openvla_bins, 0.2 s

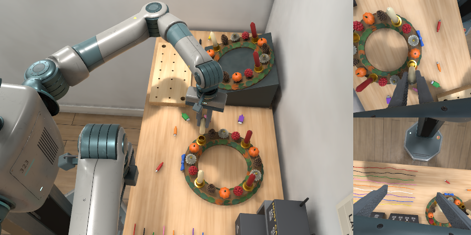R -126 195 735, 0 57 82, 14 -81 57, 128. L 98 20 1113, 1 57 82, -96 -21 16, 19. Base. Camera 1091, -1 -57 -82

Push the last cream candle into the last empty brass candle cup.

128 128 128 128 128 128 255 128 134 137 128 128 128 0 128 128 128
